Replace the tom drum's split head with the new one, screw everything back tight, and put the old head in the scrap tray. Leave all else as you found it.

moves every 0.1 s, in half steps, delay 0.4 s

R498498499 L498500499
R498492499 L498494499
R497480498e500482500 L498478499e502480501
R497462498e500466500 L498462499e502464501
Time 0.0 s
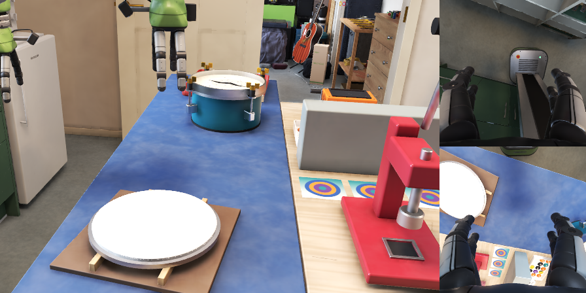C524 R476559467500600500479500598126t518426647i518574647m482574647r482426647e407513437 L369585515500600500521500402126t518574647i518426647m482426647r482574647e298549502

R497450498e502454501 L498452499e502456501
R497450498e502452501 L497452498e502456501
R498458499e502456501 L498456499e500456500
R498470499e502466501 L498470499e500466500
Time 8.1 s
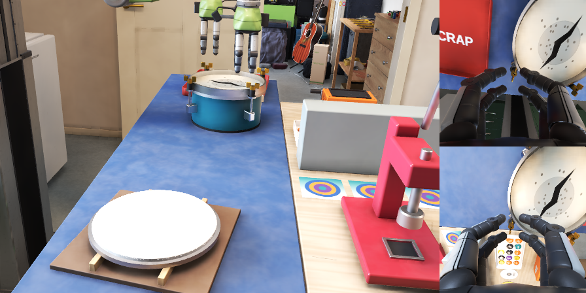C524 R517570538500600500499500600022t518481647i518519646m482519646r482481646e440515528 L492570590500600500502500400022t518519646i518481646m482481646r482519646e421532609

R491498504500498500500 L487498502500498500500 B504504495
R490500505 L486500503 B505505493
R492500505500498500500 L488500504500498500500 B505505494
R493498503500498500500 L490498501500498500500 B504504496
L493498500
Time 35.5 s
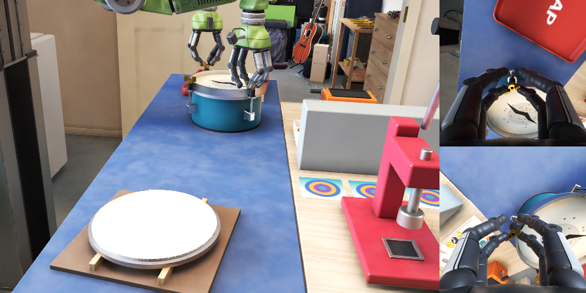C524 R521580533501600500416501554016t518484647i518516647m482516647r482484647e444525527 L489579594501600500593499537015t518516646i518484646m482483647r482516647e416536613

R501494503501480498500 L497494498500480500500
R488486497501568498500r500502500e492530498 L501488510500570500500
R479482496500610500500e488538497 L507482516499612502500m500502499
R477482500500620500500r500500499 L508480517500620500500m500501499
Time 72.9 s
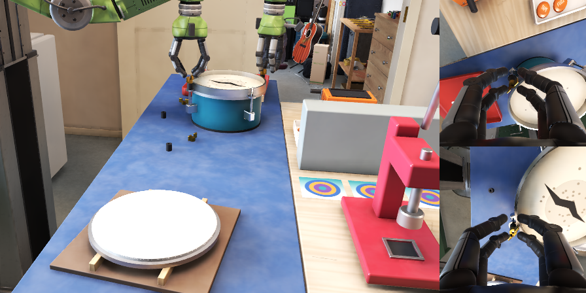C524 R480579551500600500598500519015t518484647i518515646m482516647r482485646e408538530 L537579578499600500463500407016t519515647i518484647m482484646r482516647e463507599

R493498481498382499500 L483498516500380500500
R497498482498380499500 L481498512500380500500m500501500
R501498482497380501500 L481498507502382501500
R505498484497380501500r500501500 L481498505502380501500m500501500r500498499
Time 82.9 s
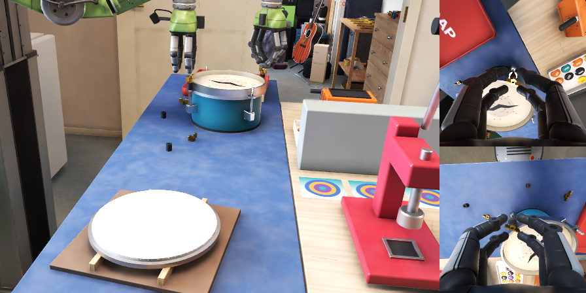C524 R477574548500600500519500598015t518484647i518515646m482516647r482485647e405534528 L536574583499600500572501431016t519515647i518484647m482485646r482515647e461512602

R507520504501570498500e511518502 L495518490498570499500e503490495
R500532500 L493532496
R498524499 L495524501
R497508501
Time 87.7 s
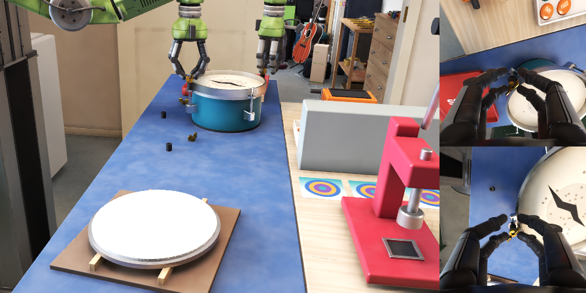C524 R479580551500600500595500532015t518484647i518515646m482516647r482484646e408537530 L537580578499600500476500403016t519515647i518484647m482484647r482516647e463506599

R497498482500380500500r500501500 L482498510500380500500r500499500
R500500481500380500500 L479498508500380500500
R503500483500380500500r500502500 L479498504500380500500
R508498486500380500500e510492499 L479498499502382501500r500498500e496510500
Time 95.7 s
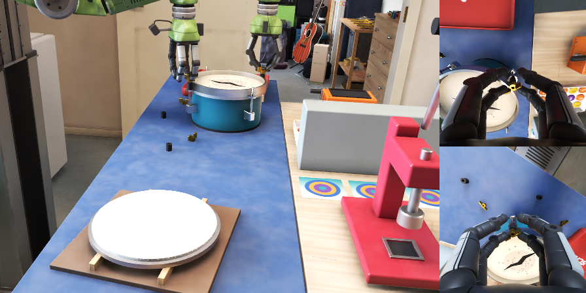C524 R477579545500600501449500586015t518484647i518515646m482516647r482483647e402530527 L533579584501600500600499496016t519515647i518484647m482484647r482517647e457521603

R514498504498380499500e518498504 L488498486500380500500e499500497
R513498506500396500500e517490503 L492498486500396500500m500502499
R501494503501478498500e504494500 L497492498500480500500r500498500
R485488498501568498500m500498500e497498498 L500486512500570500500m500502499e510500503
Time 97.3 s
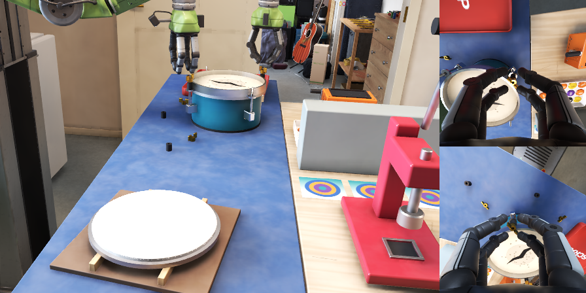C524 R477574546501600500475500597015t518484647i518515646m482516647r482484647e404534528 L534574584500600500595500469016t519515647i518484647m482485646r482515646e459515603

R512500512501620498500e517500506 L499500483500618500500e508482495
R512506507500612500500e517508506 L496506484499612497500e502488492
R507520504500570500500e511516502 L495520490499570497500
R502532501 L495530497
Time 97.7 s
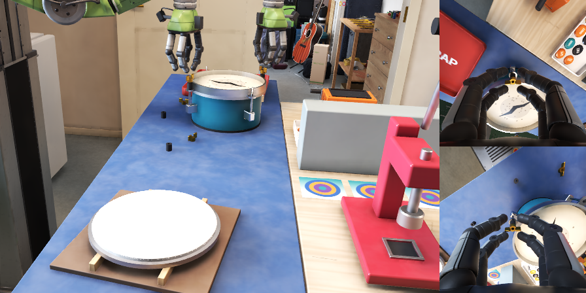C524 R477574550500600500559500581015t518484647i518515646m482516647r482484647e406534529 L537574581500600500535500406016t519515647i518484647m482485646r482516646e462509601

R497524501501504498500 L495522501
R497506501501500498500 L497504501500500500500
hold
hold
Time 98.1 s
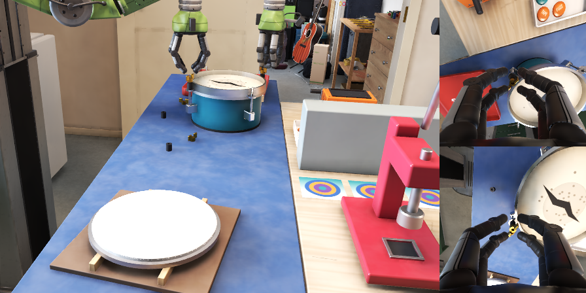C524 R480576551500600500598500519015t518484647i518515646m482516647r482484647e409535530 L537576578501600500463500407016t519515647i518484647m482485646r482516646e462506599

R490498497500450500500 L497498510500450500500
R484500492500400500500 L497500517500400500500
R483500490500382500500 L495500520500382500500
R484498488500380500500 L490498520500380500500
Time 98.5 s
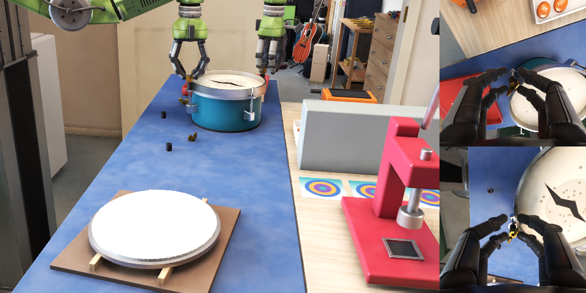C524 R480579551500600500598500517015t518484647i518515646m482516647r482484647e408538530 L537579578500600500461500408016t519515647i518484647m482485646r482516646e463507599

R488498486498380499500r500501500 L487498518500380500500
R492500483498382499500 L484500514500382500500r500499500
R497500482499382502500 L482500510500382500500
R501498482499380502500 L480498509500380500500r500498500
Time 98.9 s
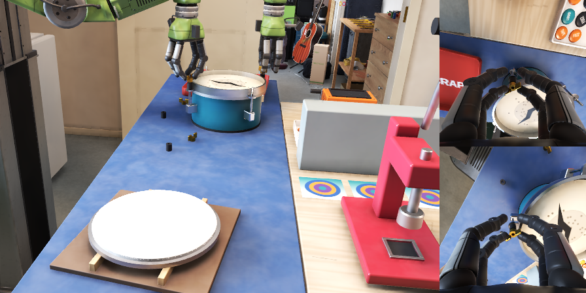C524 R478579550500600500572499569015t518484647i518515646m482516647r482484647e405535529 L537579581500600500519500402016t519515647i518484647m482484646r482516646e462510601

R503498483500380500500e504492498 L480498506500380500500m500500501e493516503
R507500485498380499500r500502499e508500498 L480498502500382500500e486518503
R512500488498380499500e512496500 L480500497500382500500e488520500
R512498491500380500500m500499499 L481500493499380502500r500498500e493520496
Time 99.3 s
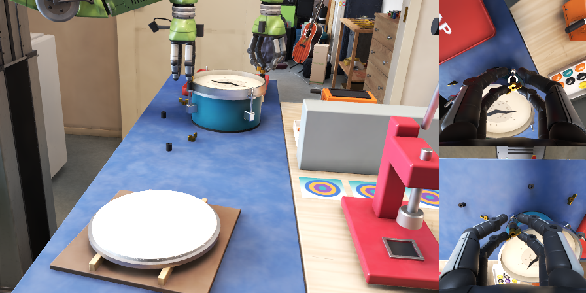C524 R476579546500600500492500600015t518484647i518515646m482516647r482484647e403531527 L535579584500600500588500453016t519515647i518484647m482484646r482517647e459517603

R514498497500380500500e518496501 L482498491499380502500e499506497
R514498499501382498500 L484498488499382502500m500501499
R514498504501382498500e518496504 L488500486501380503500m500502499e499500497
R511496505498396499500 L492498486502396501500
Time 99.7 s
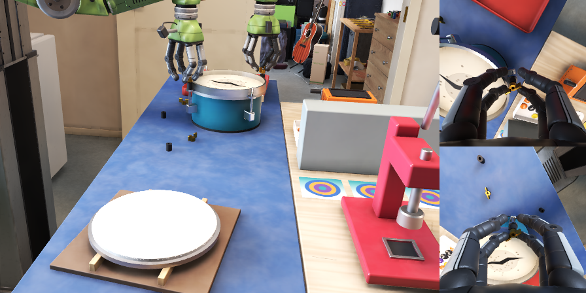C524 R478579543500600500417500556015t518484647i518515646m482516647r482484647e404530527 L531579584501600500592499539016t519515647i518484647m482483647r482516647e455523603

R499492502498478499500 L495492497500480500500
R487486499501568498500 L498486511500570500500m500502499
R479482499501612498500 L503482518500610500500m500501499r500499499
R478482501500620500500r500500501 L506480518500618500500r500501500
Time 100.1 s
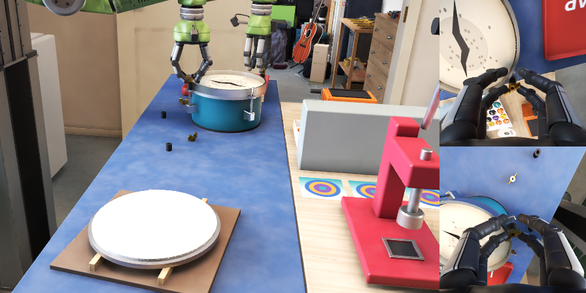C524 R482579543500600501404500471015t518484647i518515646m482516646r482484647e407528527 L528579581500600500527500596016t519515647i518484647m482484647r482515647e454525602

R481484505499620502500r500499500 L511480513500620500500m500499500r500501500
R483486508499618502500r500499500 L515484509500620500500
R486490512500618500500m500500501 L517488506500620500500
R489494514502620501500e501506503 L515492502500620500500
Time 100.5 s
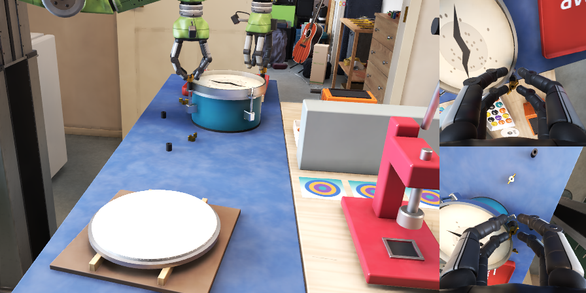C524 R481577543501600500400501497015t518484647i518515646m482515646r482485646e406530527 L529577582500600500551500586016t519515647i518484647m482485646r482514647e454523602

R491496515502620501500e502494504 L513494498498620499500e516484496
R492498516500618500500e502496504 L513496494499618497500
R496500518500618500500e509502505 L511500490499618497500
R503496518500620500500e515500507 L510494487499620497500
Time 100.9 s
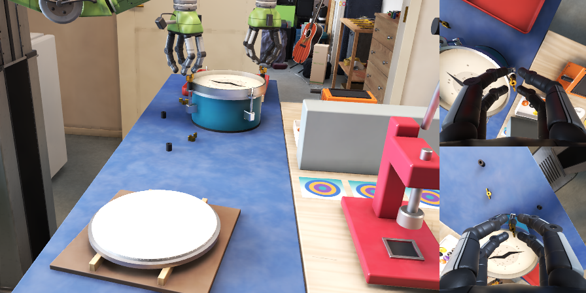C524 R477574544501600500435501576015t518484647i518515646m482515646r482484646e405534527 L532574584500600500599500514016t519515647i518484647m482485646r482515647e457517603

R507500516502620501500e516502508 L506500487500620500500
R510500515503618499500e519504507 L503500483500618500500
R512502512501618498500e519504507 L499500483499618497500
R512506507500612500500e517508506 L493506484499612497500e501492491
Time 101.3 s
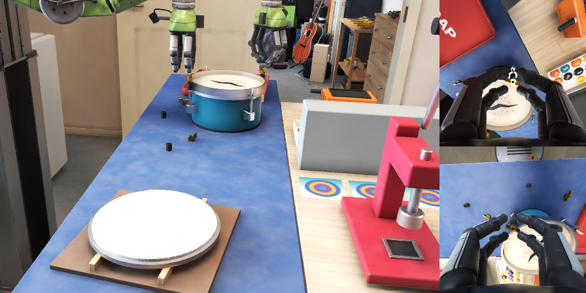C524 R476574548500600500519500598015t518484647i518515646m482516647r482484646e405533528 L536573583500600500573500431016t519515647i518484647m482485646r482515647e460512602

R507520504500570500500e512504503 L495520490500570500500e504502493
R499532502501516498500e503500499 L497532498500516500500e507510497
R490522497501454498500 L498520508500454500500e502512504
R484508492501406498500 L498506515500406500500e499516509
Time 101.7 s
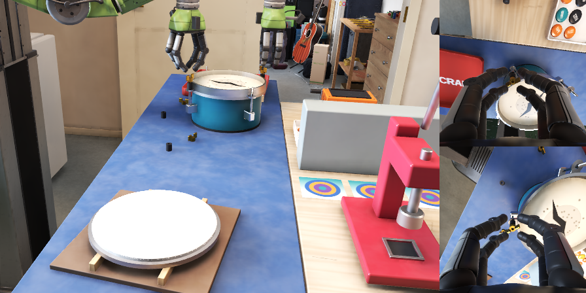C524 R479574551500600500588500547015t518484647i518515646m482515647r482484646e408534530 L537574579500600500492500400016t519515647i518484647m482485646r482515647e462506600

R482500491501384498500e487504494 L495498520500384500500e497518510
R484498488498380499500 L490498520500380500500
R489498484498382499500 L487498518500380500500
R493498481499382502500m500500499r500501500 L484498514500380500500m500500501
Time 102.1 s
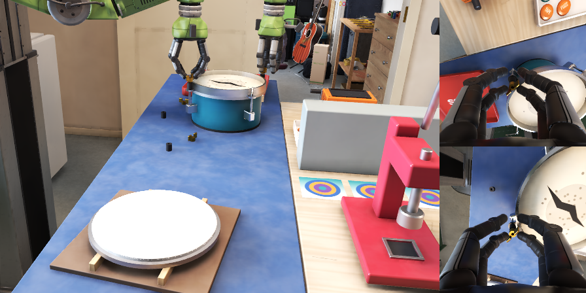C524 R479579551500600500595500532015t518484647i518515646m482515647r482484646e407534529 L537579579500600500475500403016t519515647i518484647m482485646r482515647e463507600

R497498482499380502500 L482500510500380500500
R499498483500380500500e502492497 L481498507500382500500e492514502
R505498484500380500500r500501500e505498496 L480498506502382501500m500501500
R508500486498382499500e510498499 L478500501502380501500r500499499
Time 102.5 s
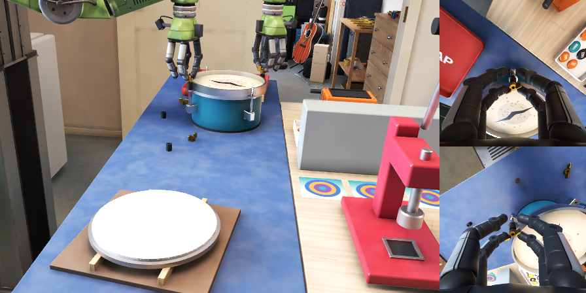C524 R477579548501600500536500593015t518484647i518515646m482516647r482484646e403533528 L536579582500600499559500419016t519515647i518484647m482484646r482516647e461513602

R512500488498382499500r500502500e512496500 L480500497500380500500e495516497
R512498491500380500500m500499500e516498500 L480498495500380500500
R515498495500380500500e518492501 L484498492500382500500e495508497
R516498500500380500500m500498500 L486500489499382502500m500502499r500498500
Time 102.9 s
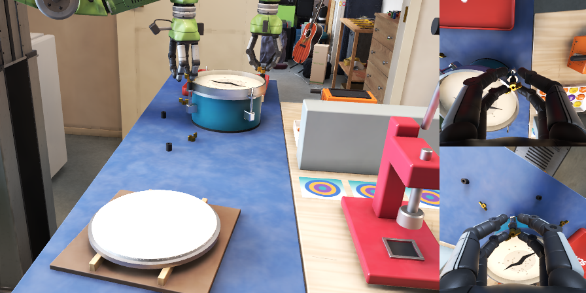C524 R477579545500600500449500586015t518484647i518515646m482516646r482483647e403530527 L533579584500600500600500496016t519515647i518484647m482483647r482517647e457518603

R514498504498380499500 L488498486499380502500m500501499
R510498506501396498500 L492498486500396500500
R499494502501480498500 L497492498500480500500
R488486497501568498500 L498486511500568500500
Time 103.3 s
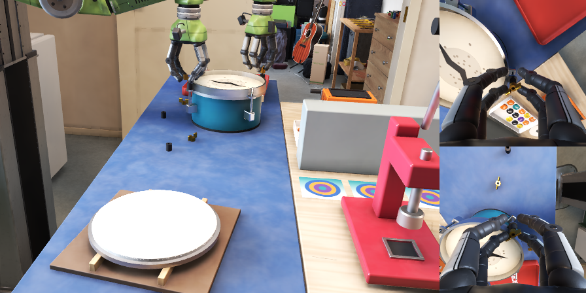C524 R480579542500600500401500515015t518484647i518515646m482517647r482484647e406529527 L529579583501600500566500575016t519515647i518484647m482484647r482516646e454523603

R479482499498610499500 L501482517500610500500
R478482501500620500500r500500499 L506480518500620500500r500501500
R481484505500620500500m500501500r500499500 L511480513500620500500
R483486508499620502500 L514484511500620500500
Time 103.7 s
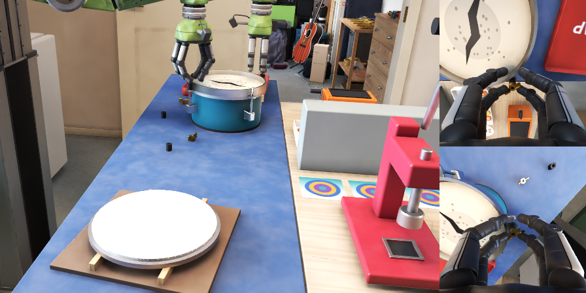C524 R483579543500600500409500458015t518484647i518515646m482516647r482484647e407526527 L528579580500600500513500599016t519515647i518484647m482484647r482515647e454524602

R486490512501618503500 L517490506500618500500
R487494513502618501500 L515492502500620500500
R491496515500620500500 L514494497500620500500
R493496519500620500500e504498505 L513496494499620497500e518488494
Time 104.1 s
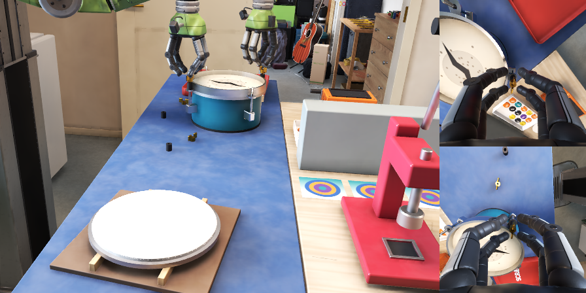C524 R479575543501600500409501541015t518484647i518515646m482515647r482485646e405530527 L530575583500600500584500555016t519515647i518484647m482485646r482515647e455520603

R497498520502618501500e506488506 L511498490499618497500e516490493
R501500517502618501500e512496507 L509498489499618497500
R507498516500618500500e516500508 L507496485500618500500
R510500515500620500500e518502509 L503498483500620500500
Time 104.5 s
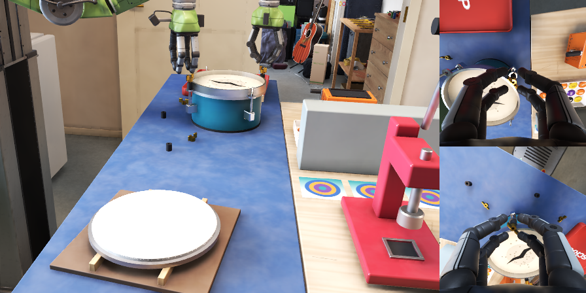C524 R477574546501600500475500597015t518484647i518515646m482516647r482484647e405535528 L534574584499600500595501469016t519515647i518484647m482485646r482516647e459513603

R512502512501620498500e519504507 L499500483498620499500
R512506507501612498500e516506505 L493508484498610499500e501498491
R507520504501570498500e508506502 L495520490499568497500e501514494
R500532500e500502500 L495532497501526498500e502520497
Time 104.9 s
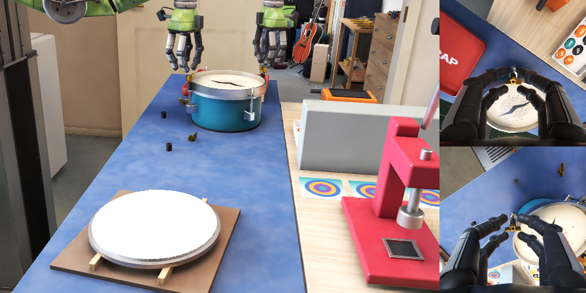C524 R477573550500600500559500581015t518484647i518515646m482516647r482484647e406533529 L537574581500600500536500407016t519515647i518484647m482485646r482516647e462508601

R497522501 L496522500
hold
R497500501500500500500
hold
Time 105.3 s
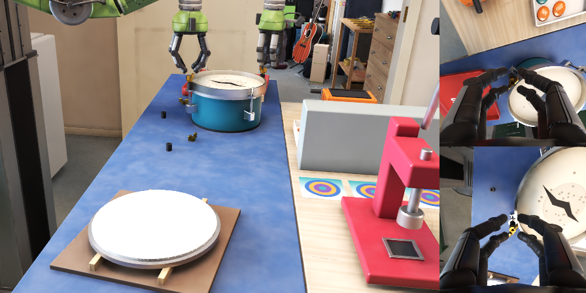C524 R480576551500600500598500519015t518484647i518515646m482516647r482484647e409534530 L537576578500600500463500407016t519515647i518484647m482485646r482516647e462507599

R498498499 L496498502
R498498499500492500500 L496498502500494500500
R492498498500456500500e497506498 L498498508500470500500e504494500
R484500495501418498500e489498495 L500498512500444500500e506500506
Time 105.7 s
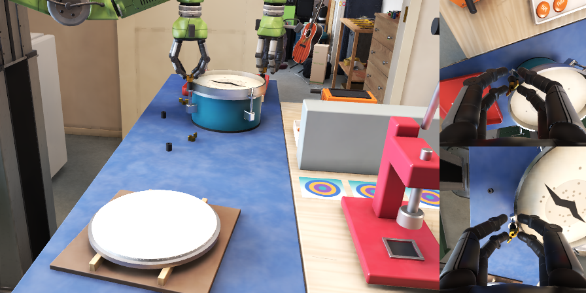C524 R480579552500600500598500518015t518484647i518515646m482516647r482484647e408534530 L537579578500600500461500408016t519515647i518484647m482485646r482516647e462509599

R484500492500400500500e485488493 L499498513500430500500
R486498489498396499500 L495498511500428500500
R489498487500396500500m500499500 L494498513500428500500m500500501
R490500485500394500500 L493498512500428500500r500499500
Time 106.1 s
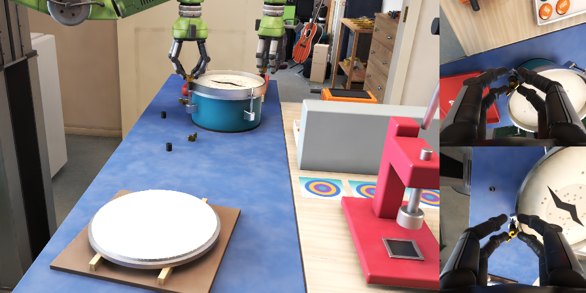C524 R480579551500600500595500531015t518484647i518515646m482516647r482484647e407535530 L537579578500600500470500405016t519515647i518484647m482485646r482516647e463508599

R493500484498394499500 L491498511500428500500
R498498485498396499500e499492497 L491500511500430500500
R500498484500396500500r500501499e505500499 L489500510500430500500m500500499r500498499e497508505
R504498486500396500500e508502498 L490498508500428500500e495516504
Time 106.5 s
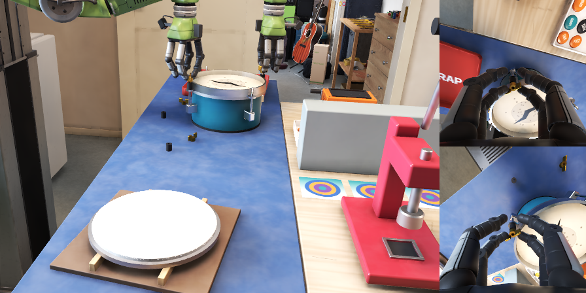C524 R477579549500600500547500588015t518484647i518515646m482516647r482484647e404532528 L537579581500600500523500403016t519515647i518484647m482484646r482517647e462511601

R507498488498396499500m500498499e510496499 L489498507500428500500e494518506
R509498489498396499500 L487500506500428500500e493520503
R511498490498394499500e514496499 L488496504500428500500r500500501e497504501
R511500493498394499500r500501500e518506501 L484500504499430502500e495514501
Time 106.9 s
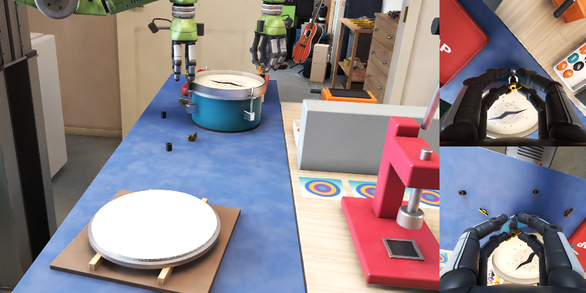C524 R476579545500600501471500596015t518484647i518515646m482516647r482484647e402530527 L536579583500600500569500428016t519515647i518484647m482484647r482517647e461514602

R513498498500396500500m500501500e518496501 L485498502500430500500
R512498500500410500500t500497500i500503500m500504500r500497500e515494502 L487500502502440501500t500503500i500498500m500497501r500503500e496506500
R502498501498482499500e506504501 L498496499500500500500t500504500i500497500m500497500r500503499
R489498503500558500500t500497500i500503500 L505498499500566500500m500497500
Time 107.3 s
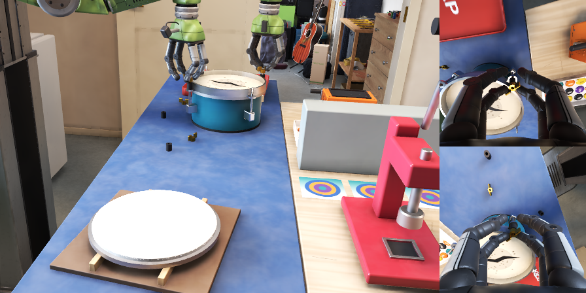C524 R479579543500600500412500547015t518484647i518515646m482515646r482484646e404529527 L534579584500600500597500475016t519515647i518484647m482484646r482515646e459518603

R486496508500586500500 L507496492500590500500
R492496514500582500500 L503494488500582500500r500501500
R496496514500558500500 L497494486500556500500
R500496512500532500500 L495494490500532500500
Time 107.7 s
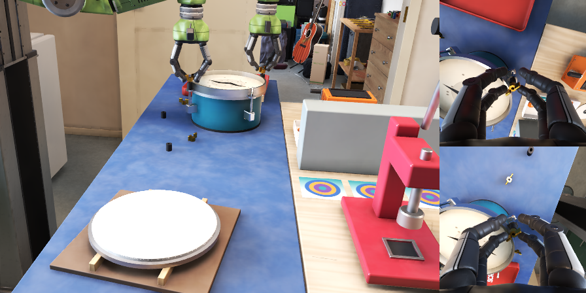C524 R481579543500600500400500497019t518482647i518517646m482518646r482483646e406529527 L533579584500600500600500505019t519518647i518483647m482482647r482517647e457521603

L496496495498514499500
R499498502500504500500
hold
hold
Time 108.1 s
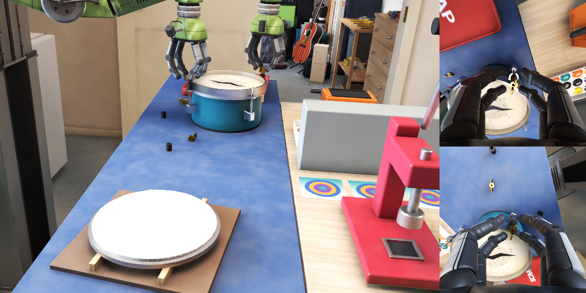C524 R480578545500600500414500551022t518481647i518519646m482519646r482482646e406533528 L534579582499600500587500451022t519519647i518481647m482481646r482519646e459517602

hold
R495500501500512500500 L498498499503510499500
R495502501500526500500 L498500499503518499500
R496502502500532500500 L498500499501522498500
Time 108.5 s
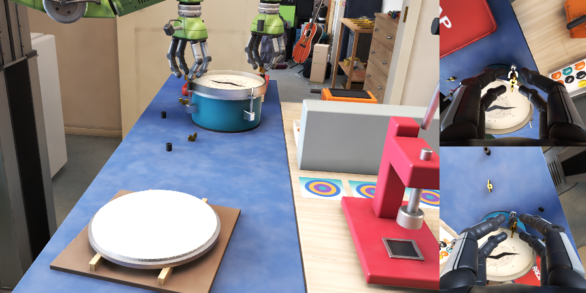C524 R480578545500600500417500556022t518481647i518519646m482519646r482482646e407533528 L534578581500600499584500445022t519519647i518481647m482481646r482519646e459517602

R496502502500530500500t500503500i500498500m500498500r500502500 L498500499500522500500t500497500i500503500m500502500r500498500
R496504502500520500500t500505500i500496500m500496500r500504500 L497500501500514500500t500495500i500505500m500505500r500496500
R497504501t500505500i500496500 L497502501t500495500i500505500r500496500
R497502501t500505500i500496500m500496500r500504500 Lt500495500i500505500m500505500r500496500
